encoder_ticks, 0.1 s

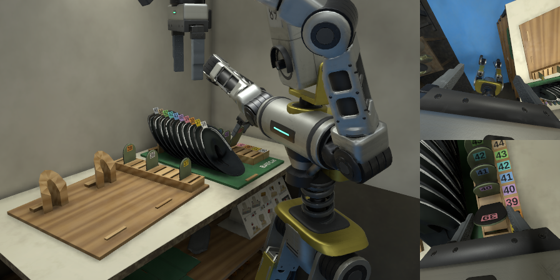R joints 150 65 61 101 102 72 -119, -89 -668 135, 26 -44 -86, -87 -50 0, 70. L joints 156 6 -130 55 157 -111 37, 395 84 532, 0 0 -100, 0 -100 0, 110. Torso joints 458. Base. Camera 618 788 628, -34 -89 -31, -93 36 1
3751,2783,2744,3193,3207,2872,691,70,3825,2114,566,2674,3832,781,2474,110,458,0,0,2048

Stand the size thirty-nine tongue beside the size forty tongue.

3752,2785,2748,3192,3209,2867,688,60,3825,2114,566,2676,3832,782,2474,110,458,0,0,2048
